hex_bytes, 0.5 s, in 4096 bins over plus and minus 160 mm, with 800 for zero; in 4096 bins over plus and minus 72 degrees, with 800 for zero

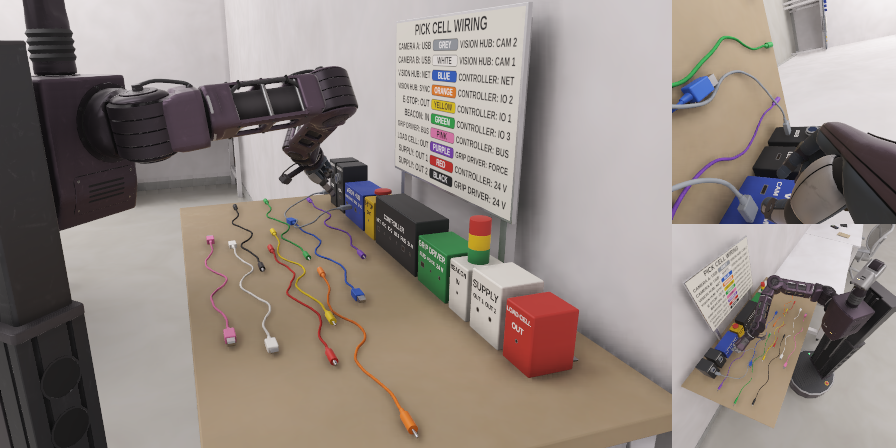R -24 330 1331, 57 79 22, -30 -5 95, 12, tips 13 22 104, 12 57 106, 5 36 62, -8 33 54, -18 33 49. Base. Camera 417, -1 30 95, 100 2 0

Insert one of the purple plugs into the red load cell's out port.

8007FF7F4800800800AAE7F775681A7F98C58188008008007FF811814800800800800800800
